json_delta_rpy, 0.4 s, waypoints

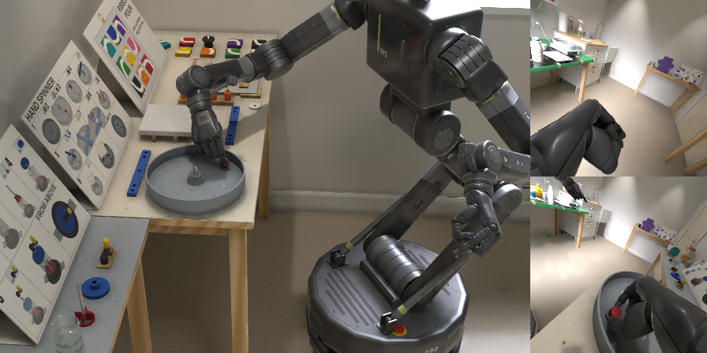R 535 -60 49, -22 24 -95, 31 94 17, 7, tips 15 31 124, 16 62 125, 7 43 69, -10 40 61, -21 40 55. L 289 608 165, 80 19 -57, 23 -97 0, 0, tips 21 -44 81, 17 -48 124, 6 -44 74, -10 -41 66, -22 -39 60. Base. Camera 1117 1516 1162, -33 -75 -57, -91 41 0

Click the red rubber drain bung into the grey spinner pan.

{"right": {"position": {"x": -0.2, "y": 0.8, "z": 1.1}, "rotation": {"roll": -0.7, "pitch": -0.3, "yaw": -0.2}, "grip": 0.00, "thumb": {"thumb_x": 1.1, "thumb_y": 16.4, "thumb_z": -4.9}, "index": {"index_x": 2.1, "index_y": -14.0, "index_z": -4.4}, "middle": {"middle_x": 0.1, "middle_y": 0.1, "middle_z": -4.9}, "ring": {"ring_x": 0.0, "ring_y": 1.0, "ring_z": -3.0}, "little": {"little_x": -0.4, "little_y": 0.9, "little_z": -3.3}}, "left": {"position": {"x": -0.1, "y": 0.1, "z": -0.2}, "rotation": {"roll": 0.0, "pitch": 0.3, "yaw": -0.4}, "thumb": {"thumb_x": -0.4, "thumb_y": 0.1, "thumb_z": -0.1}, "index": {"index_x": 0.4, "index_y": -0.1, "index_z": -0.1}, "middle": {"middle_x": -0.2, "middle_y": -0.2, "middle_z": 0.1}, "ring": {"ring_x": -0.1, "ring_y": 0.6, "ring_z": 0.4}, "little": {"little_x": -0.1, "little_y": 0.1, "little_z": -0.3}}, "base": {"forward": 0.0, "left": 0.2, "turn_left": 0.1}}
